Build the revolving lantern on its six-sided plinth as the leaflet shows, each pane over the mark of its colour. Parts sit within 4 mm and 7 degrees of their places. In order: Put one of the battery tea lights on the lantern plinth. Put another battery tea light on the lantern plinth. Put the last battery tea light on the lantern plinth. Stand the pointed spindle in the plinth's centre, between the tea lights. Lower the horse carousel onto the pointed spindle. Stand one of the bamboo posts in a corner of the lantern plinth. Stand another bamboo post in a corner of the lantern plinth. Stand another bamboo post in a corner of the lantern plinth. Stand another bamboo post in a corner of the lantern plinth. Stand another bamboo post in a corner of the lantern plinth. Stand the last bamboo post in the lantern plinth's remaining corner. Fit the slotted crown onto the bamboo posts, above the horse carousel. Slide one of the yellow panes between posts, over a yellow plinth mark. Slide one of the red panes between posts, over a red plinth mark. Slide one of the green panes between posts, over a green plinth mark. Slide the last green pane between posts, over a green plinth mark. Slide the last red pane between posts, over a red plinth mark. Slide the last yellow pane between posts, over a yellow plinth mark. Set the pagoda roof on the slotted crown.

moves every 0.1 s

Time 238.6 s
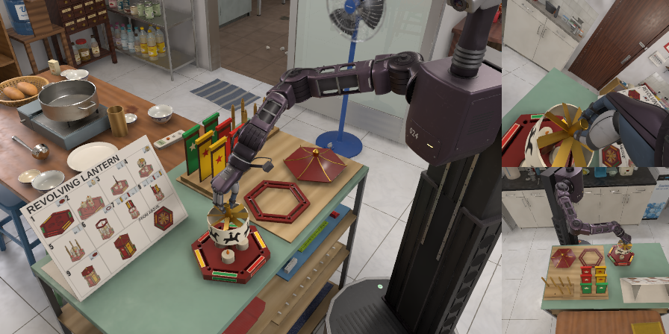C538 R486713481499600494421495439006t514530604i519554606m505544604r491536547l482535543e538661556

R502505500499500500500t498519492
R502506500499500500500
R502506501
R502505501
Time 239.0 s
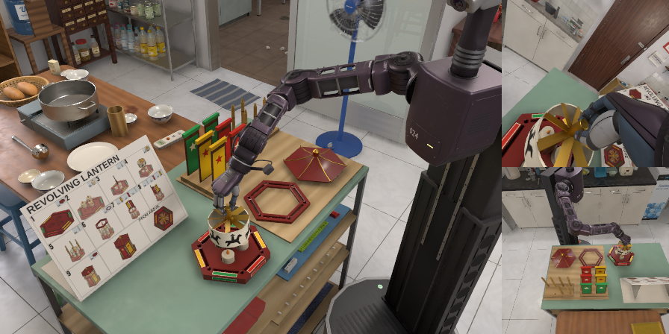C538 R486716481499600493421494439006t513530604i519554606m505544604r491536547l482535543e538662557

R502505501t498515494i499482493m501501501
R502505501t498512495i499484494m501503501
R503505502m501502501
R504504503t502512496m500499500
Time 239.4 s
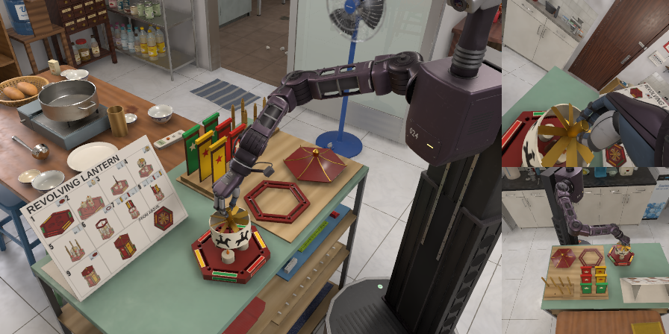C538 R487718482499600493421494439007t508530604i521551606m505547605r491536547l482535543e539663557

R503503502t505512496m500497499
R502502500
R501502498
R501502498t506513496m500498499
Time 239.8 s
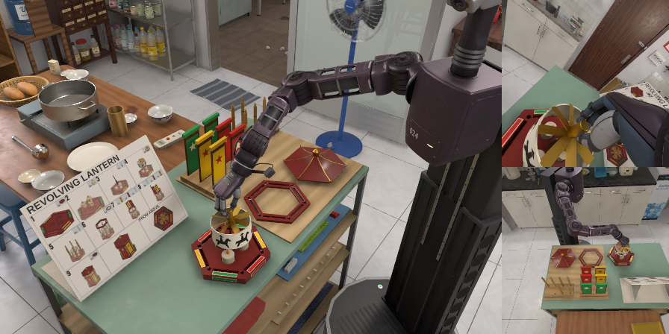C538 R487719482499600493421494439007t509529604i521551605m505546605r491536547l482535543e539664557

R500502499
R501503500
hold
Rt506514496m500499500
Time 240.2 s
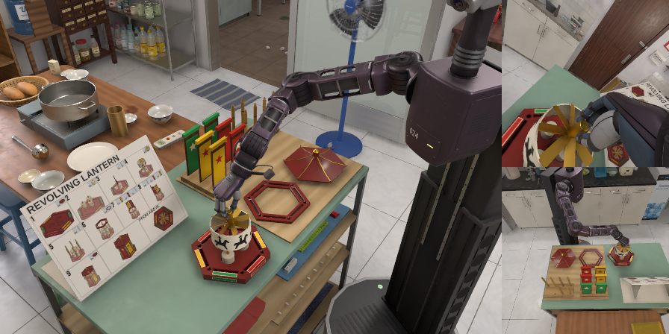C538 R487721482499600493421494439007t510529604i521551605m505546605r491536547l482535543e539665557

R501499499
hold
hold
R501497499502500502500t507514496
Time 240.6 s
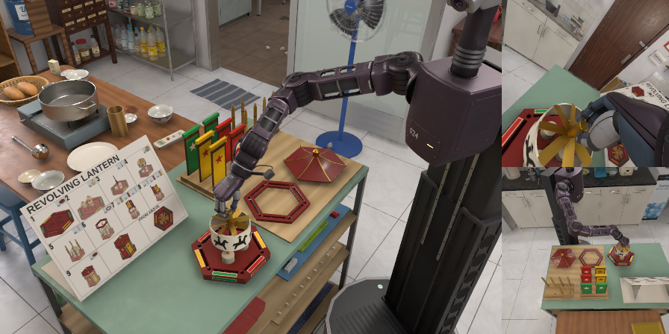C538 R487721482499600493421494439007t510528604i521551606m505546605r491536547l482535543e539665557

R501495498503500503500
R500495496504500503500
R500496495504500502500t505516495
R500498496
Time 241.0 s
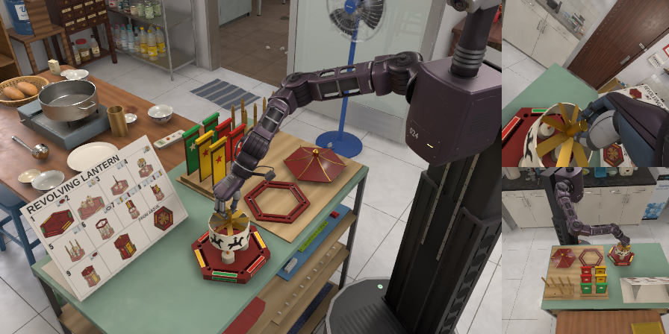C538 R486719481495600498421495439008t513528605i521551606m505545605r491536547l482535543e538664555

R501500498
R502502500e500498501
R502502501
R502502500
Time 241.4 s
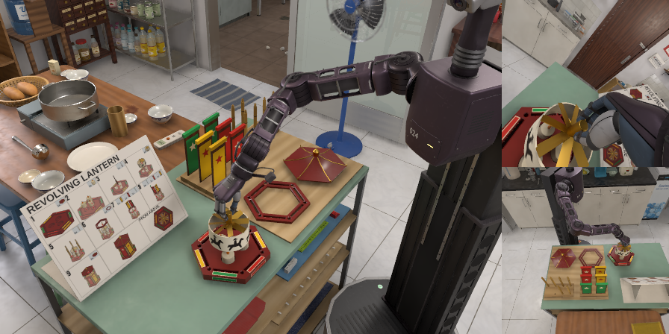C538 R486720481495600498421495439008t513528605i521552606m505545605r491536547l482535543e538664555

R502503500
hold
hold
R501498500501500500500
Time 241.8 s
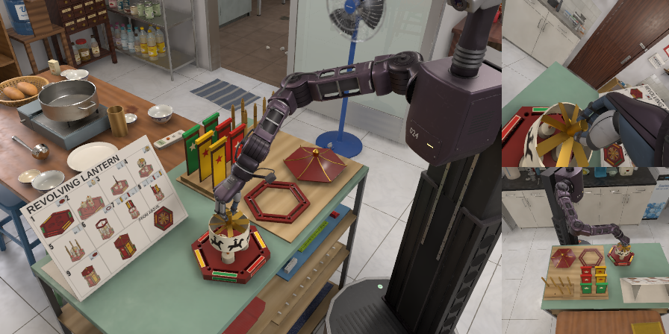C538 R487721481495600498421495439007t513528605i521552606m505545605r491536547l482535543e538664555

R501497500502500499500
R501496501502500499500
R501496501502500499500
R501498501
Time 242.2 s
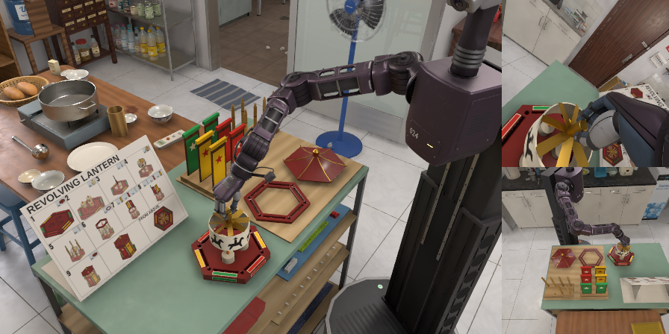C538 R486720482496600501421497438008t513528605i521552606m505545605r491536547l482535543e538663554

R501500500
R501501499
R501502498
R501502498
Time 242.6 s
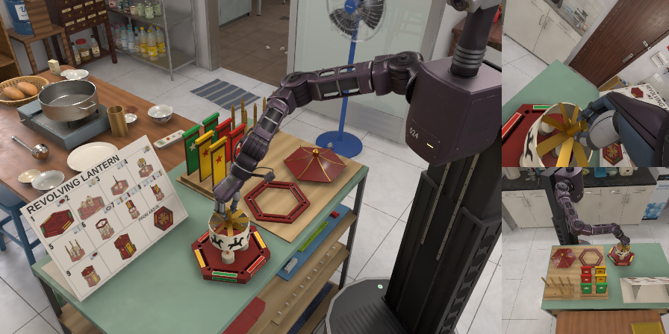C538 R486720482496600501421498438008t513528605i521552606m505545605r491536547l482535543e538663554

R501503499
hold
Rt505516494i496485494
Rt506518493i496483493
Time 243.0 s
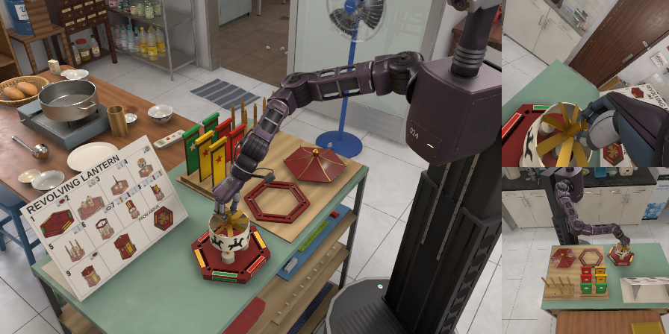C538 R486721482496600501421498438008t513528605i521552606m505545605r491536547l482535543e538664554

Rt506520492m500498499
Rt505521492i497482493
Rt504517494i497485494m500499499
R501500499t501506498i499494498m500499500
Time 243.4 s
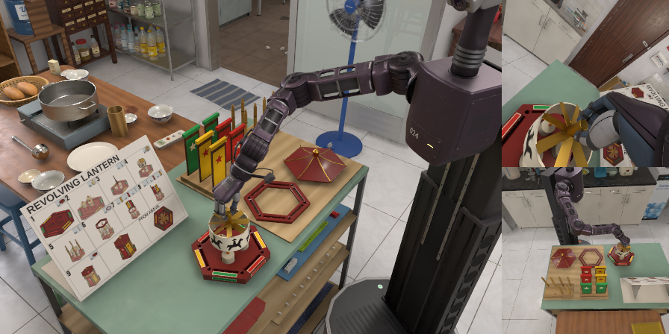C538 R486721482496600501421498438007t513529605i521552606m505545604r491536547l482535543e538664554

R501499499t500499500i500501500m500501500
Rt500497500i500503500m500503500
R501498499t500495500i500504500m500506500
R501493500t500489499i500510499m500516500r500500501l500499502
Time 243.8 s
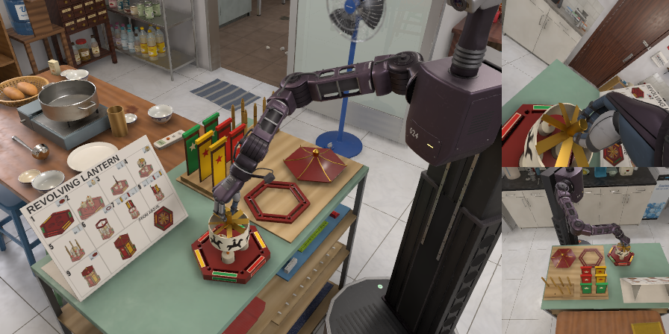C538 R486721482496600501421498438014t513525605i521556606m505548604r491536547l482535543e538663554

R501487500t500492500i499506500m500513501r500498505l500498504
R502485501t500496500i499502500r500499504l501498504
R503487504500501500500m500502500r500499505l500500502
R504489515500504500500r500500504l500500501
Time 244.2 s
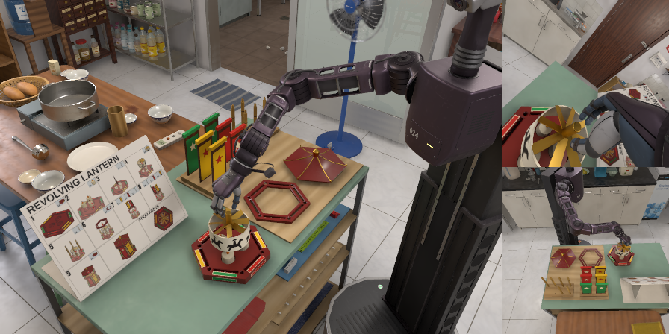C538 R486716482496600501421498439030t513518604i520561606m505561605r491534552l482533547e538661555

R507490526500506500500r500499504l500500501
R510491540500509500500r500500502l501499502
R512491549500512500500l501500501
R512492553500514500500l501500501e519488542
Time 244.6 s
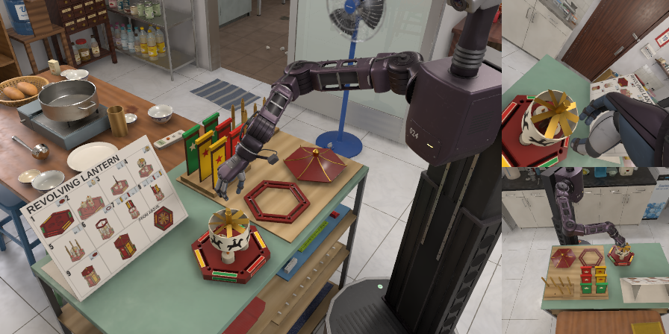C538 R489712497496600501414498449030t513518604i520560606m505560605r491534555l482532549e542659568

R512492554500515499500l500500501
R513492554500516499500
R513491555500517499500l500500501
R513492555500518500500
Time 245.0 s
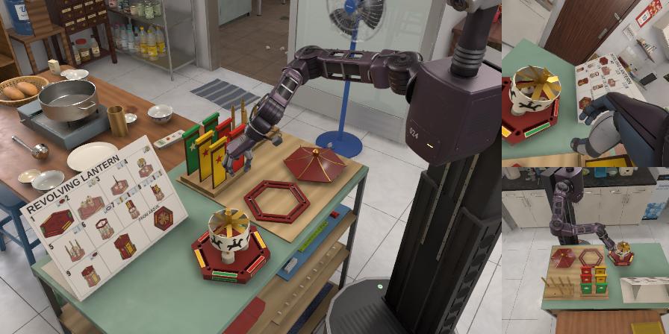C538 R494709519497600501405498469030t513518604i520560606m505560605r491534555l482532549e552654584

R512492555500518500500
R512492555500519499500
R512491554500519499500
R512491554500520499500
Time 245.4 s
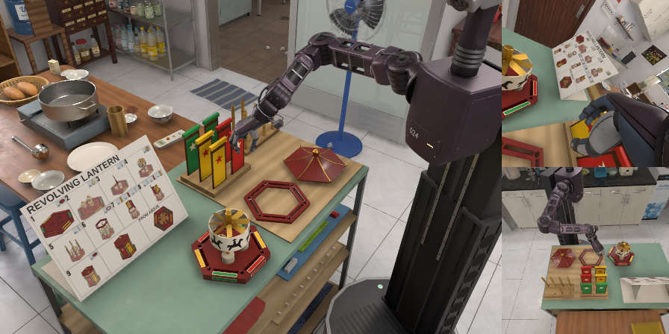C538 R499706542498600501400498495030t513518604i520560606m505560605r491534555l482532550e563648596

R512491554500520500500
R511491553500520500500
R512492552500519500500
R512493552500519499500
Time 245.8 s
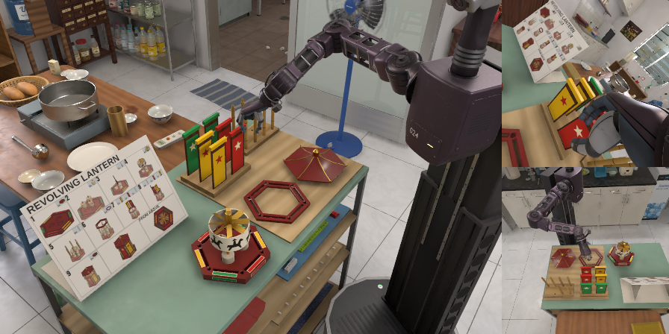C538 R503703564499600501403498522030t513518604i520560606m505560605r491534555l482532550e575641603

R513494552500520499500
R513496553500520500500
R514498554500520500500
R515500554500519500500e521492506
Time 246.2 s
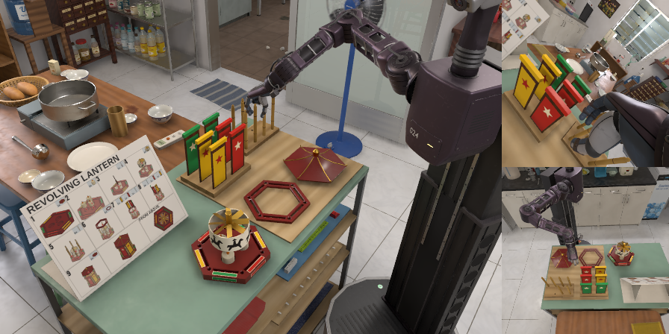C538 R509701585499600501412499548030t513518604i520560606m505560605r491534555l482532550e585635607

R516502554500519500500
R515504553500519500500
R516505554500518499500
R516506553500517499500
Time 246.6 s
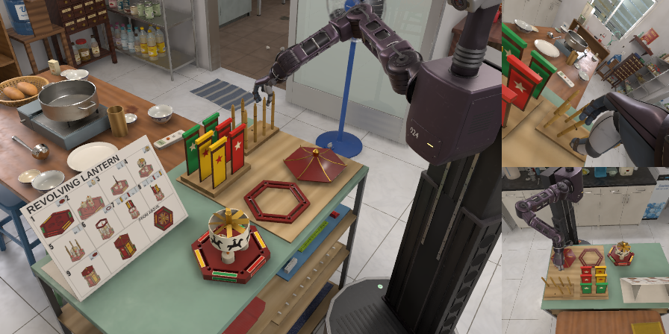C538 R515702608500600500428500569030t513518604i520560606m505560605r491534555l482532550e592632609

R517507553501516500500
R516508553501516500500
R516508552500514500500
R514509545500512500500
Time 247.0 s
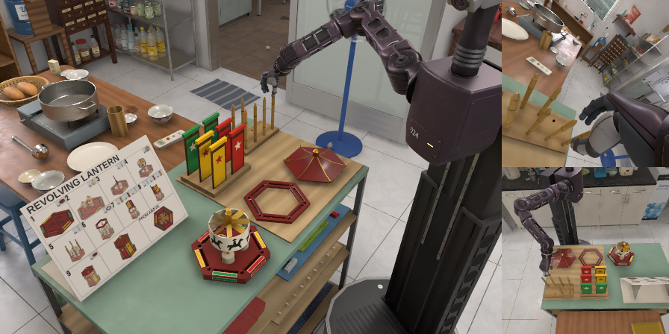C538 R521706630500600500444500583030t513518604i520560606m505560605r491534555l482532550e595630609

R512508537500509500500
R509508527501507500500
R506507518501504500500
R503504508
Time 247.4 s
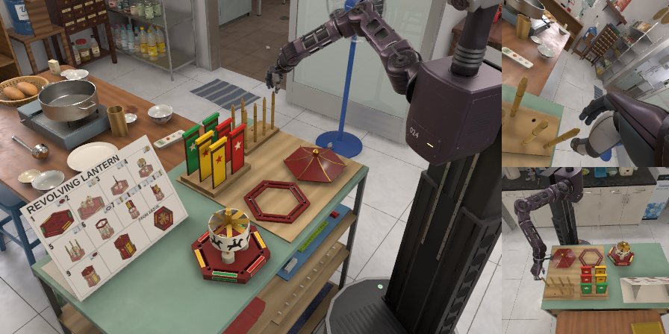C538 R525709642500600500453500588030t513518604i520560606m505560605r491534555l482532550e594631609

R501501502500501500500
hold
hold
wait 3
R499500498
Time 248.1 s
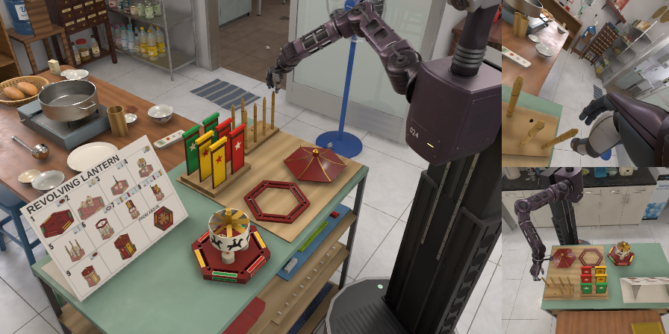C538 R525710643500600500454500589030t513518604i520560606m505560605r491534555l482532550e594631609

hold
hold
hold
R500505498t500505500i500494500m500496500
R499512498501499500500
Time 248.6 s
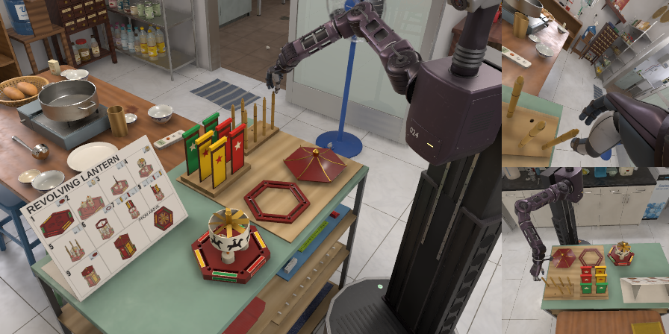C538 R525710643500600500454500589027t513519604i520559606m505560605r491534555l482532550e594631609

R499520498t499505500i500493499m500496500
R499524499t499504500i500493499m500496500
R499525499t500504500m500496500
R500523499t500504500i500496500m500496500
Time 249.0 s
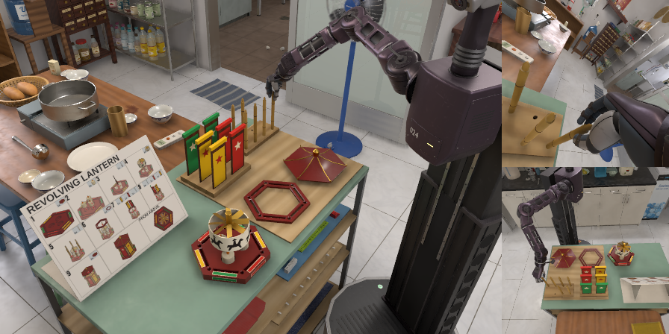C538 R525720643500600500453500588014t512525605i520550605m505554605r491534555l482532550e589635608

R500518498t500504500i500496500m500496500
R501512499t500504500i500496500m500496500
R501506499t500505500i500496500m500496500
Rt500500499i500496500m500501500
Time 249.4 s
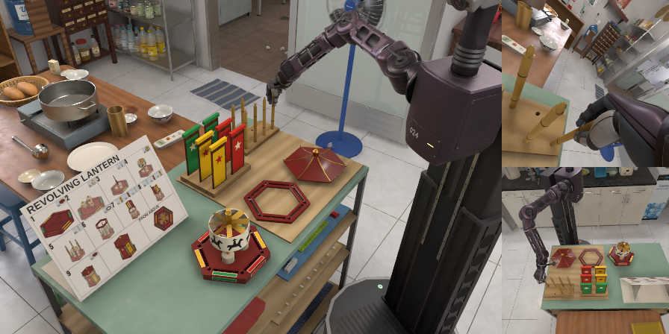C538 R525725643500600500453500588007t513529605i520546605m505550605r491534555l482532550e586637608

Rt500502499i500498500m500499499
Rt500505499i499500500m500497499r500500499l500501499
Rt500506499r500500498l501501498
Rr500500497
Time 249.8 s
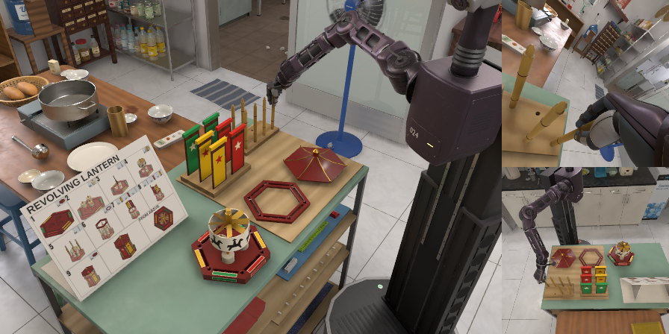C538 R525725643500600500453500588006t513530605i520545605m505551605r491534554l482533549e586637607

Rt500504499i500499499l500500498
hold
Rl500500499
R500497498
R500492498
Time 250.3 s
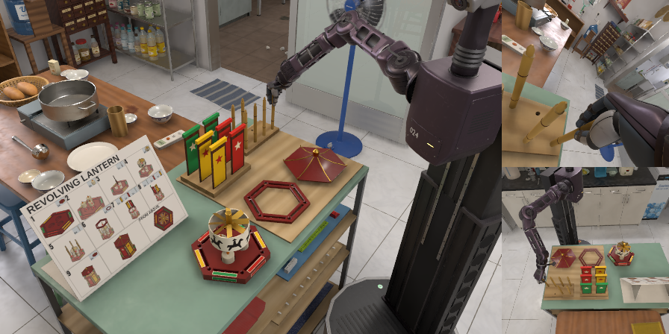C538 R525725643500600500453500588005t513530605i520545605m505551606r491534552l482533547e586637608

R500486498
R501482499
R502483496e512496503
R504486491500499500500
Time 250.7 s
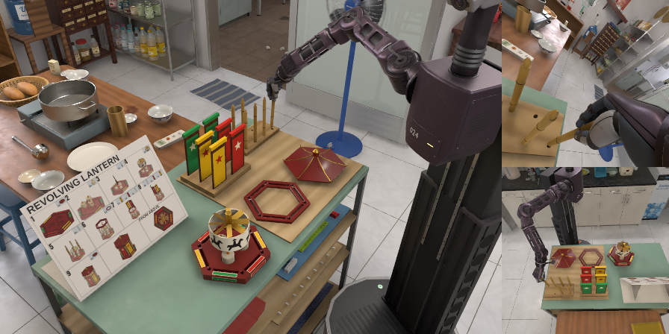C538 R525719642500600501453499588005t513530605i520545605m505551606r491534552l482533547e590635608

R506488479500497500500
R509488466500494500500
R510489453500492500500
R508489445500491500500
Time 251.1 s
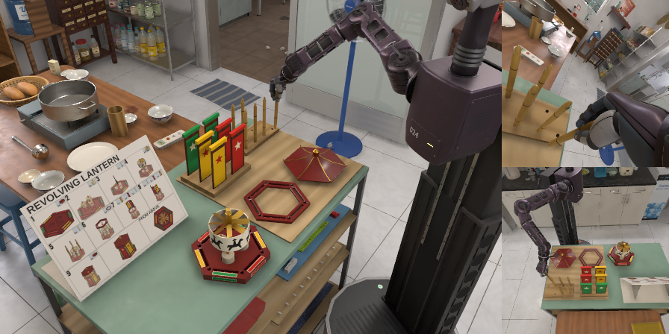C538 R528715630500600501447499585005t513530605i520545605m505551606r491534552l482533547e597631610

R504490442500490500500
R500491440499488500500
R495493441499488499500
R490494441500487499500
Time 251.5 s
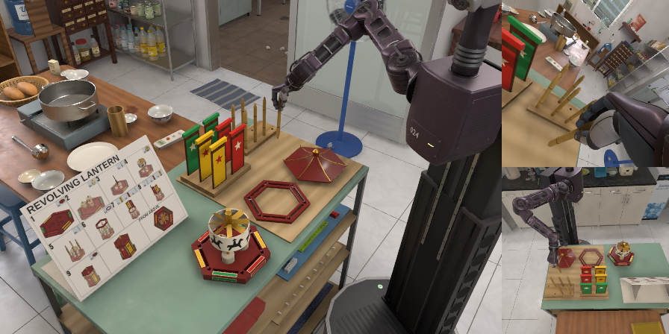C538 R529711607499600501435499576005t513530605i520545605m505551606r491534552l482533547e598630610

R484496442500487500500
R480496443500486500500
R475497445499486500500
R471497446499485500500
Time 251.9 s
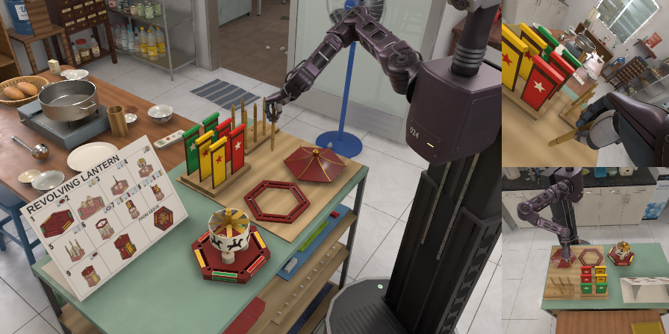C538 R521709585500600501422499562005t513530605i520545605m505551606r491534552l482533547e587635608

R469498449500485500500m500496498r500501499
R467499450500485500500
R466500451500485500500
R465500453500485500500
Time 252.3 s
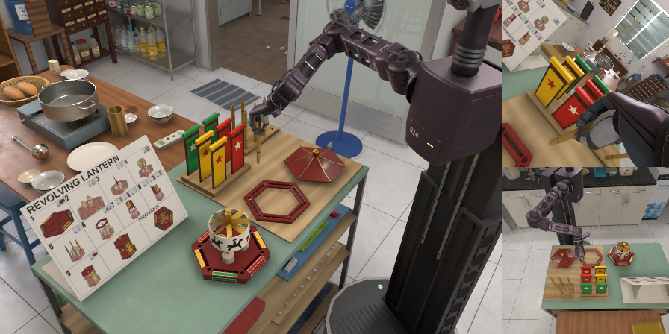C538 R508709565500600500410500545005t513530605i520545605m505550605r492535551l482533547e573643602

R464500453500484500500
R463500453500484500500
R463500453500484501500e466511472
R463500452499484501500
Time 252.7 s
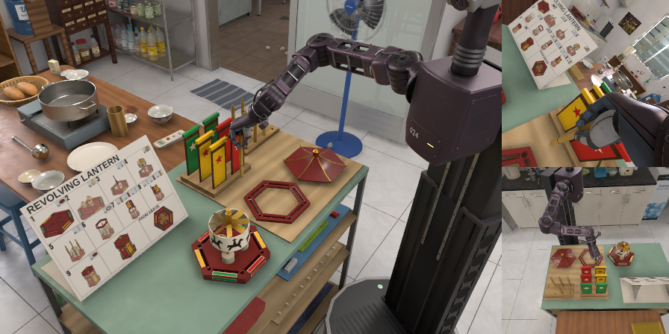C538 R493709546500600501403500524005t513530605i520545605m505550605r492535551l482533547e558649591

R465500453500485501500
R466502452500485500500
R467502452500485500500
R469502451499485501500i500501500
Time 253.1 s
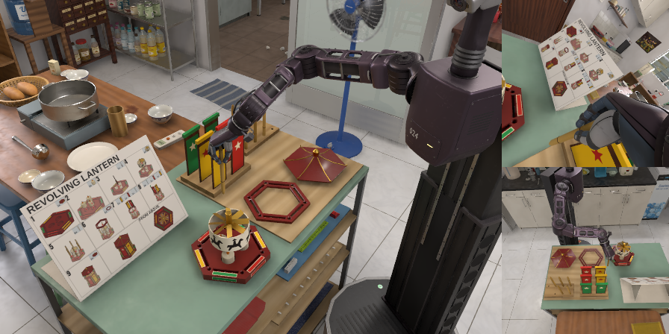C538 R478710527501600501400501502005t513530605i520545605m505550605r492535551l482533547e546653577

R472502449499485501500
R475502447500486501500
R480502445500487501500
R486503443500487501500
